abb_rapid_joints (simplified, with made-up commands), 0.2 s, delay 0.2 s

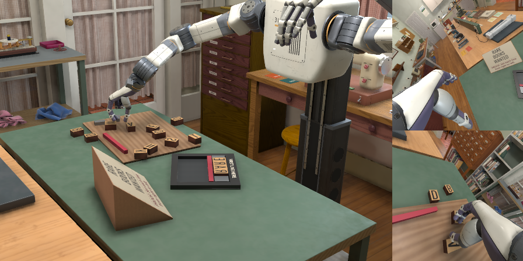R joints 41 63 -58 99 31 -80 93, 539 -449 63, 0 1 -100, 57 -82 -1, 29, tips 15 25 124, 24 69 125, 6 68 125, -10 40 66, -21 39 60. L joints 115 70 -72 108 88 -98 37, 478 346 500, 0 0 -100, -100 0 0, 96, tips 15 12 123, 21 -106 124, 4 -106 125, -13 -107 122, -28 -104 102. Torso joints 799. Base. Camera 1408 1172 744, -56 -74 -37, -80 60 1
T_ROB_R: MoveAbsJ [40.8,63.3,-57.5,98.9,30.7,-79.8,93.1], v10, fine, tool0;
T_ROB_R: g_MoveTo 28.6;
T_ROB_R: Set_thumb [15.1,25.0,124.4];
T_ROB_R: Set_index [23.7,68.9,125.1];
T_ROB_R: Set_middle [6.5,68.4,125.4];
T_ROB_R: Set_ring [-9.7,40.1,65.8];
T_ROB_R: Set_little [-21.3,39.1,59.7];
T_ROB_L: MoveAbsJ [115.0,70.0,-71.6,108.2,88.3,-98.0,37.5], v10, fine, tool0;
T_ROB_L: g_MoveTo 96.0;
T_ROB_L: Set_thumb [15.1,12.0,123.1];
T_ROB_L: Set_index [21.1,-105.7,124.2];
T_ROB_L: Set_middle [4.0,-106.2,125.3];
T_ROB_L: Set_ring [-12.5,-106.9,121.5];
T_ROB_L: Set_little [-28.1,-104.4,102.2];
Set_torso [798.6];
Set_base [0.0,0.0,0.0];

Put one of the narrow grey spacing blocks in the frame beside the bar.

T_ROB_R: MoveAbsJ [46.3,55.2,-55.0,78.6,31.9,-92.2,105.8], v500, fine, tool0;
T_ROB_R: Set_thumb [15.3,25.0,124.8];
T_ROB_R: Set_index [23.7,68.9,125.9];
T_ROB_R: Set_middle [6.5,68.5,125.5];
T_ROB_R: Set_little [-21.1,39.1,59.8];
Set_base [0.0,-0.2,0.0];
